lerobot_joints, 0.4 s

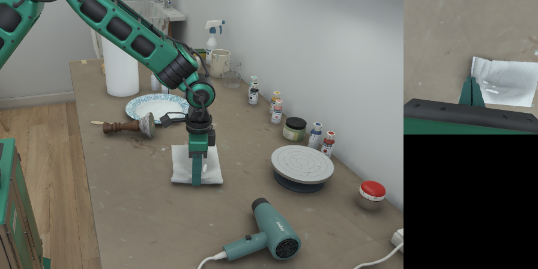R joints 16 34 4 101 3 43 5, 847 -198 777, 0 0 -100, 34 94 0, 2. Camera 562 -934 1400, 32 80 -51, 94 -35 4
{"j1.pos": 16.0, "j2.pos": 34.4, "j3.pos": 4.4, "j4.pos": 101.5, "j5.pos": 3.3, "j6.pos": 43.3, "j7.pos": 5.0, "grip.pos": 2}

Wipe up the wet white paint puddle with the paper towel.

{"j1.pos": 17.4, "j2.pos": 34.6, "j3.pos": 3.9, "j4.pos": 101.4, "j5.pos": 2.5, "j6.pos": 43.7, "j7.pos": 4.2, "grip.pos": 0}
